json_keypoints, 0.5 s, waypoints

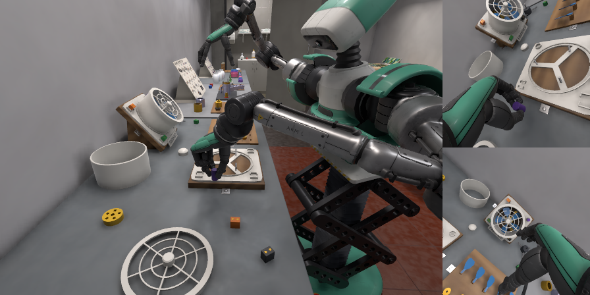R 442 -250 1157, 0 0 -100, 100 0 0, 96, tips 15 -12 123, 21 106 124, 4 106 125, -13 107 122, -28 104 102. L 490 167 930, -1 -2 -100, -64 77 -1, 10, tips 14 -35 124, 23 -61 125, 5 -60 125, -10 -42 56, -22 -42 51. Camera 523 656 1237, -9 -90 -43, -99 11 -1
{"right": {"points": [441.7, -249.5, 1276.7, 383.7, -249.6, 1156.7, 499.7, -249.6, 1156.7], "thumb": [14.9, -12.0, 123.1], "index": [21.1, 105.6, 124.2], "middle": [3.9, 106.3, 125.3], "ring": [-12.6, 106.7, 121.6], "little": [-28.1, 104.3, 102.2]}, "left": {"points": [491.2, 169.3, 1050.3, 480.4, 178.5, 930.2, 499.5, 155.7, 930.4], "thumb": [14.5, -35.4, 123.8], "index": [23.3, -60.6, 125.3], "middle": [5.5, -59.6, 124.5], "ring": [-10.1, -42.5, 55.9], "little": [-22.1, -41.8, 50.6]}}

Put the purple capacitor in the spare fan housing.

{"right": {"points": [441.6, -249.7, 1276.5, 383.5, -249.8, 1156.6, 499.5, -249.8, 1156.5]}, "left": {"points": [497.5, 43.9, 1055.4, 490.0, 48.0, 935.2, 502.8, 32.7, 935.6], "thumb": [15.9, -51.5, 117.7], "index": [22.3, -49.5, 121.3], "middle": [5.5, -52.7, 120.6], "ring": [-10.1, -43.5, 56.0], "little": [-21.7, -41.8, 50.5]}}
